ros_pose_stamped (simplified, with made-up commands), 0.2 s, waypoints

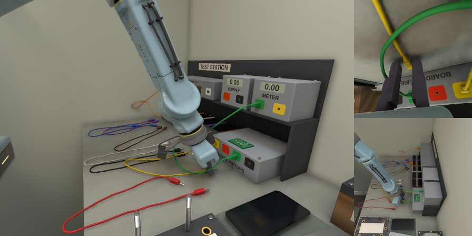R 650 -84 17, 41 -9 -91, 23 97 1, 17. Base. Camera 380 -433 275, 44 85 -28, 89 -45 2
pose: {position: {x: 0.6496, y: -0.0839, z: 0.0169}, orientation: {x: 0.111, y: 0.971, z: -0.021, w: 0.212}}
gripper: {position: 0.0170}
base: {forward: 0.0000, left: 0.0000, turn_left: 0.000}

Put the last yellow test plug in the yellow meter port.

pose: {position: {x: 0.6498, y: -0.0840, z: 0.0165}, orientation: {x: 0.111, y: 0.971, z: -0.021, w: 0.212}}
gripper: {position: 0.0000}
base: {forward: 0.0000, left: -0.0002, turn_left: 0.000}
